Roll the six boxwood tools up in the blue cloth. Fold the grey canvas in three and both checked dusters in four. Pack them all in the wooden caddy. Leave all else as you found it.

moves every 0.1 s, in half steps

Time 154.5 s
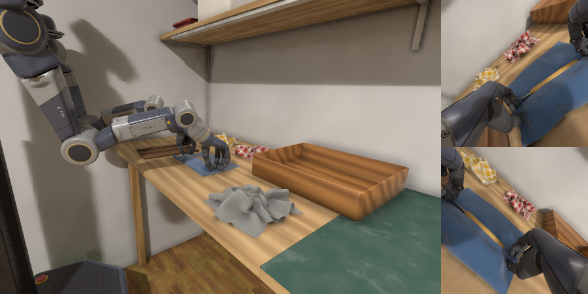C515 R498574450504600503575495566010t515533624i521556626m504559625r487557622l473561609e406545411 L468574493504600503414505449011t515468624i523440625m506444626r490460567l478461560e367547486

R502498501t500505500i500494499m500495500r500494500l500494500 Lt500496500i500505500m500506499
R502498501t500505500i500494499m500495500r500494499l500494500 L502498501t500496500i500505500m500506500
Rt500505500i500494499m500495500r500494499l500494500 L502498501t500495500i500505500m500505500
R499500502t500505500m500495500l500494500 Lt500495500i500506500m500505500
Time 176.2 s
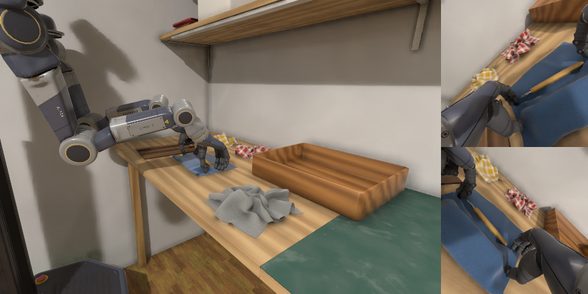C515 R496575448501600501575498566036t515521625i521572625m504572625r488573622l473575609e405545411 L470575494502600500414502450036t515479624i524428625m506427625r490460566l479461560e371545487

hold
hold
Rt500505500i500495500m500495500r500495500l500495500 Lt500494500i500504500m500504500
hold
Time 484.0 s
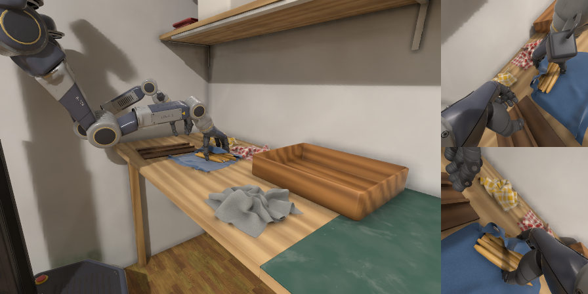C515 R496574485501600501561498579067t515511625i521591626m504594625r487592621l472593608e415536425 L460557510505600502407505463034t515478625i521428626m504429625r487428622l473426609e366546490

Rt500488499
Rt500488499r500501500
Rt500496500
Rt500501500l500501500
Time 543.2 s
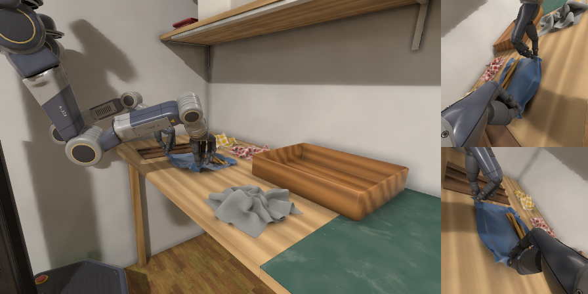C515 R485569447501600506521494598000t515537626i520549625m508549627r487547622l472549609e411544409 L449569478507600500400507500000t513452622i522452625m503454624r487453622l472451609e349550481

R498498499501500498500
hold
hold
hold
R498504499 L498502499
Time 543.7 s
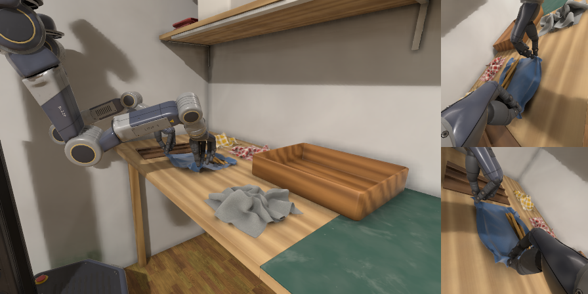C515 R485569447502600507521493598000t515537626i520549625m508549627r487547622l472549609e411545409 L449569478507600500400507500000t513452622i522452625m503454624r487453622l472451609e349550481

R498510499499500502500 L497506501
R497514496497500501500 L497510501
R497514496 L497510501
R497516496497500501500 L497510501499500502500
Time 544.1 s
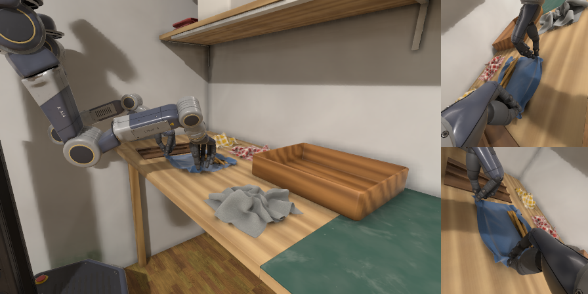C515 R485572446501600505521495598000t515537626i520549625m508549627r487547622l472549609e410545408 L449571478506600500400506500000t513452622i522452625m503454624r487453622l472451609e348550481

R497516496497500501500 L497508501
R497512496 L497506501
R497510496498500499500 L497506501502500501500
hold
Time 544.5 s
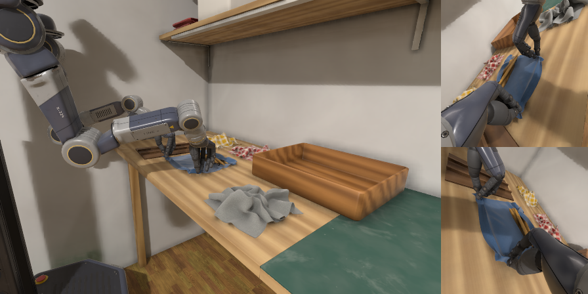C515 R485574446501600504521496598000t515537626i520549625m508549627r487547622l472549609e410545407 L449572479505600500400505500000t513452622i522452625m503454624r487453622l472451609e347550481

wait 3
R498502499
hold
hold
R497502496
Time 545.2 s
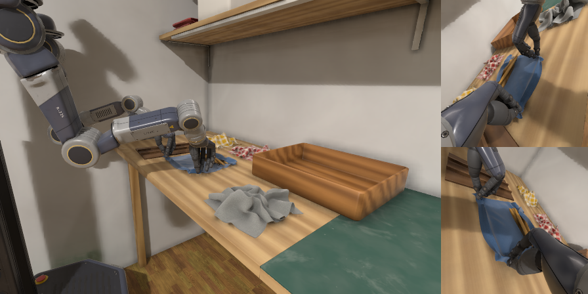C515 R485574446501600504521496598000t515537626i520549625m508549627r487547622l472549609e410545407 L449572479505600500400505500000t513452622i522452625m503454624r487453622l472451609e348550481

R498502495t502525489i500490496m497495496r500504500l499504500
R497502492t501506496i501507501m497506498r500510500l498514501
R498502490t500489499i501517501m498519500r500520501l499520501
R498500490t500484500i501519501m499517500r500521501l501520500
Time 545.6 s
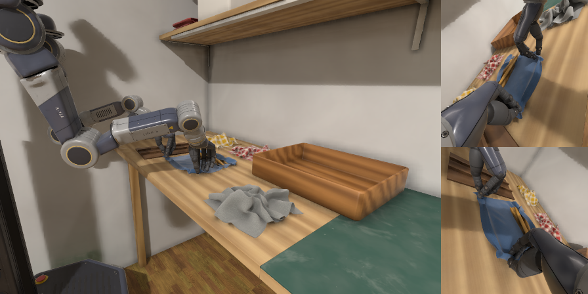C515 R485575444501600503521496598011t516535624i521559626m505561626r487561623l471565611e410545407 L449573479505600500400505500000t513452622i522452625m503454624r487453622l472451609e348550481

R497498492t499481501i500517500m499514500r500514499l501512499
R495498493t500491500i500511498m499508499r500507499l501506499
R495500491t500498500i500504499m500504500
R497500492i500500499m500502500
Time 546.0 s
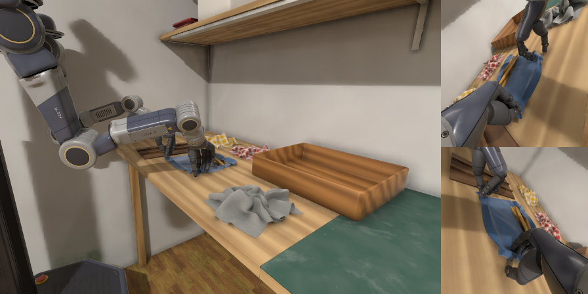C515 R484575443501600504521496598035t515522624i521573625m504571625r487572622l472573609e409546406 L449572479505600500400505500000t513452622i522452625m503454624r487453622l472451609e348550481

R498498495
R497498496i500499500
R497498496
R497492496
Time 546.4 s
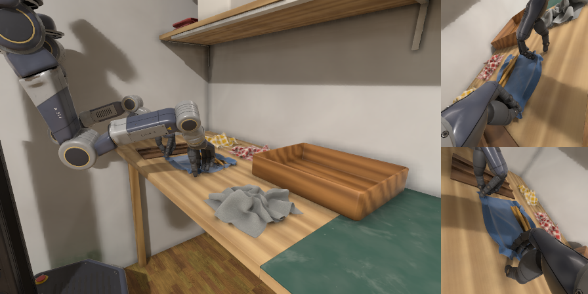C515 R484575442501600503521496598034t515522624i521572625m504572625r487572622l472574609e409546406 L449573479505600500400505500000t513452622i522452625m503454624r487453622l472451609e348550481

R498486499
R499480502
R500476500t500496500i500504500m500504500r500504500l500505500
R504474502500504500500t500487500i500512500m500513500r500512500l500513500
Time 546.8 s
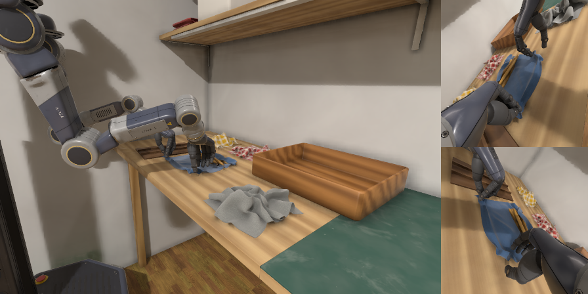C515 R484570442501600503521496598038t515521624i521574625m504574625r487574622l472576610e410545407 L449572479505600500400505500000t513452622i522452625m503454624r487453622l472451609e348550481

R508476506500510500500t500486500i500513500m500513500r500513500l500513500
R515478510502514501500t500490500
R523478511502520501500
R529478514501526498500
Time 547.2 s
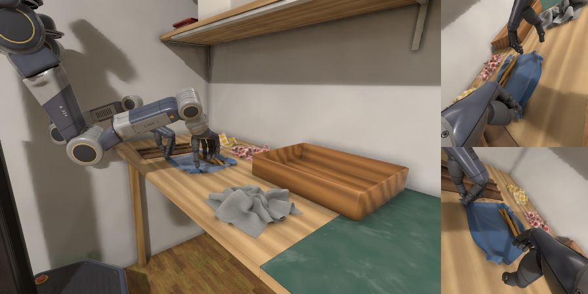C515 R489565444501600504534496594062t515508625i521585625m504585625r487585622l472588609e412544409 L449572479505600500400505500000t513452622i522452625m503454624r487453622l472451609e348550481

R530478517501526498500
R528480516501526498500
R526482515501526498500e505490522
R521486512500520500500
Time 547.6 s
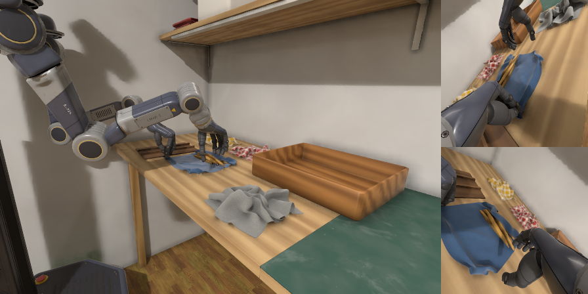C515 R494562447503600504550495587062t515508625i521585625m504585625r487585622l472588609e413542413 L449573479505600500400505500000t513452622i522452625m503454624r487453622l472451609e348550481

R515488510500514500500
R509494504501508498500
hold
R498498499
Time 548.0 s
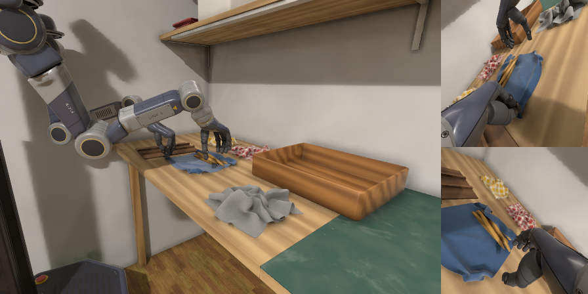C515 R497561448503600504556495583062t515508625i521585625m504585625r487585622l472588609e414541414 L449572479505600500400505500000t513452622i522452625m503454624r487453622l472451609e348550481

hold
hold
R500500518499504502500t500493500i500507500m500508500r500508500l500505499
R505500540497510501500t500487500i500513500m500513500r500513500l500510497
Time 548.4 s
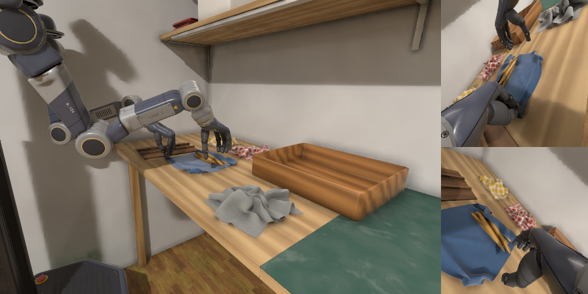C515 R497561451502600504558495582069t515505625i521589625m504589626r487590622l472590609e414541415 L449572479505600500400505500000t513452622i522452625m503454624r487453622l472451609e348550481

R506500556497514501500 L500500500
R507502563496514503500l500506497
R508500566496514503500
R507500563497514501500
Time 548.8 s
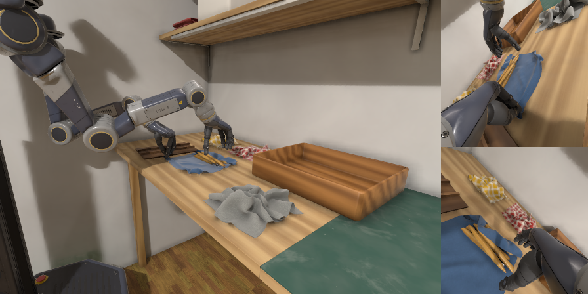C515 R499561465500600501566499575088t515495625i521598625m504598625r487598622l473595607e415538421 L449573479505600500400505500000t513452622i522452625m503454624r487453622l472451609e348550481

R503502553497514501500
R501502545499510502500t500496500i500504500m500505500r500505500l499506497
R498504532500508500500
R495510524i500503500l499506497
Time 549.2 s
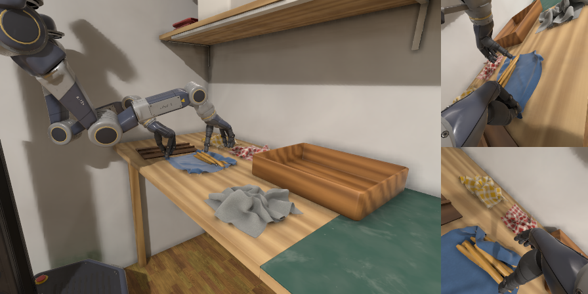C515 R500563474500600500572500570096t515492624i521602625m504602625r487603622l473598606e416535425 L449573479505600500400505500000t513452622i522452625m503454624r487453622l472451609e348550481

R493514519501504498500m500501500
R495516515
R495518511500502500500
R497518507500502500500
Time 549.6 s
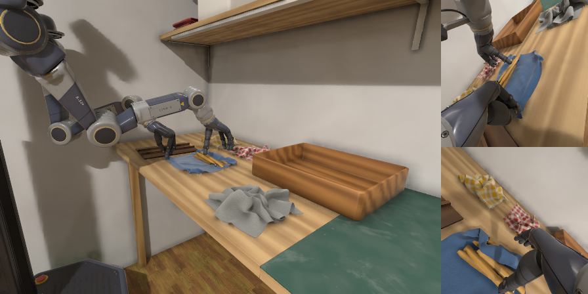C515 R499566477500600500573500569096t515491624i521602625m504603625r487603622l473599605e415535425 L449573479505600500400505500000t513452622i522452625m503454624r487453622l472451609e348550481

R496518503
R498516499
R499518497
R499518497
